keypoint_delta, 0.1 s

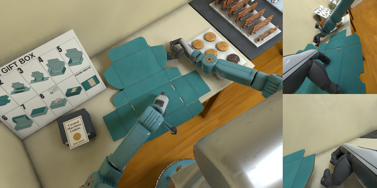R 64 880 630, -91 40 10, 4 -16 99, 3, tips 17 21 107, 20 35 72, 6 44 74. L 29 885 318, 0 100 2, -29 2 -96, 92, tips 14 8 123, 21 -99 125, 4 -98 125. Base. Camera 900, -6 91 41, 100 6 0

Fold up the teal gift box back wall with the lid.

R500501502501499503500501494t500500500i499501499m500500501 L500514500500498499498504490t502494501i500500500m500495502 B500500500
